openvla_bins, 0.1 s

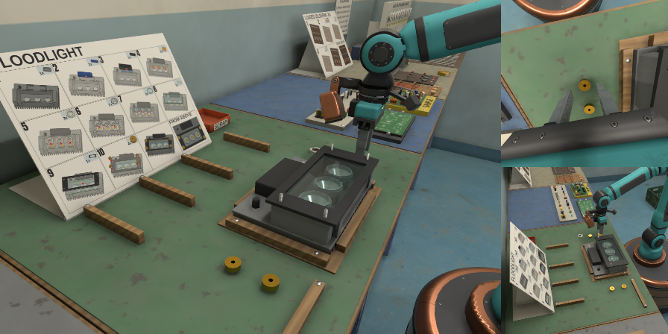R 264 -41 826, -4 88 47, -48 39 -78, 44. Camera 388, 4 -88 -47

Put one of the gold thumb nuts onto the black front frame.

128 133 130 128 128 128 103
